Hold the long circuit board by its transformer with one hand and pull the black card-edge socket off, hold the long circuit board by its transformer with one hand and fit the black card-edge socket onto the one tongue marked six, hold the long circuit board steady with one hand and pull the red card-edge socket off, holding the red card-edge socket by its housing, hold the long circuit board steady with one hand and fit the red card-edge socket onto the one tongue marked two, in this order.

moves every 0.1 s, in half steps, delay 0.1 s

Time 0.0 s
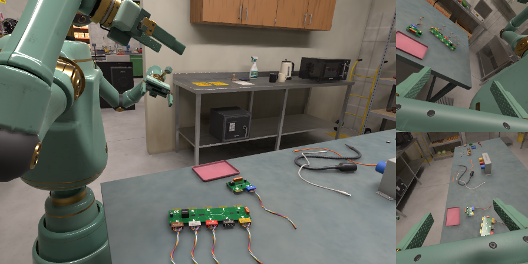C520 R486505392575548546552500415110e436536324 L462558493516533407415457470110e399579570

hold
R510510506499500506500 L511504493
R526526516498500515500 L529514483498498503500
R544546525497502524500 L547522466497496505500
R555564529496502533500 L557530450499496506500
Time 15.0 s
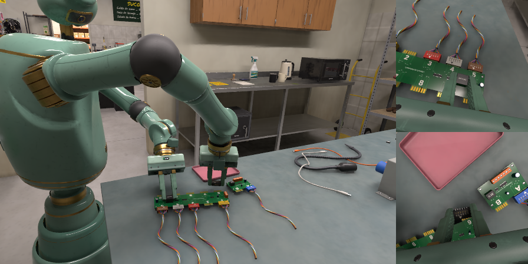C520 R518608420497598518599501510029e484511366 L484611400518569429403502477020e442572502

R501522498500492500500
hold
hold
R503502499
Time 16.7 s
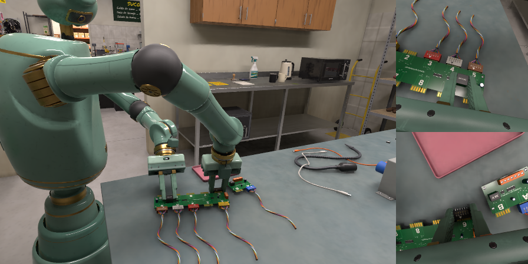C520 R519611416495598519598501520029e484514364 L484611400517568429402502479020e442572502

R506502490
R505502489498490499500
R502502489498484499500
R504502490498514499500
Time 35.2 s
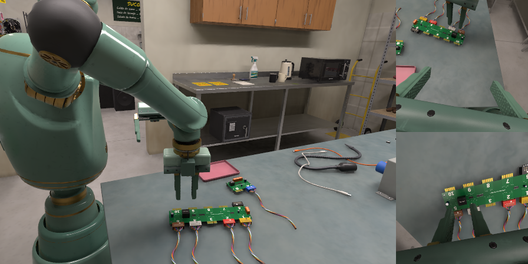C520 R496590385500600502599500513029e453495339 L471578434518571432403501475110e447560538

R498424499499500502540
R498454499500500500540
R500480500500500500536
hold
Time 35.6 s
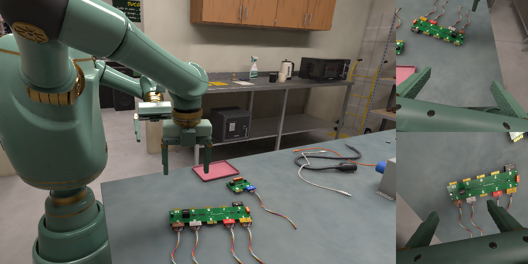C520 R496576385500600502599500512110e449490339 L471578434518571432403501475110e447560538

hold
hold
hold
hold
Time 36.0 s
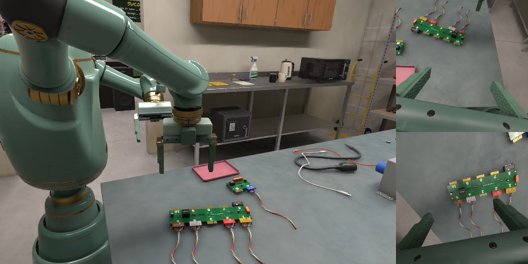C520 R496576385499600502599500512110e449490339 L471578434518572432403501475110e447560538

hold
hold
hold
hold
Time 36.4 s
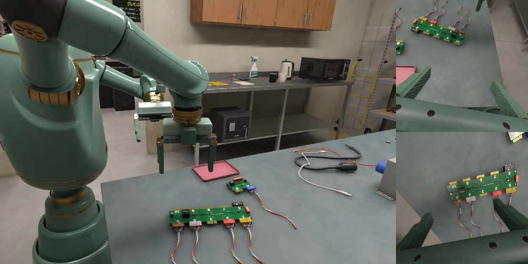C520 R496576385499600502599500512110e449490339 L471578434518572432403501475110e447560538

hold
hold
hold
hold
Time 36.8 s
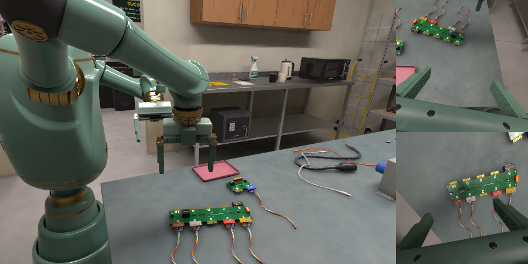C520 R496576385499600502599500512110e449490339 L471578434518572432403501475110e447560538

done
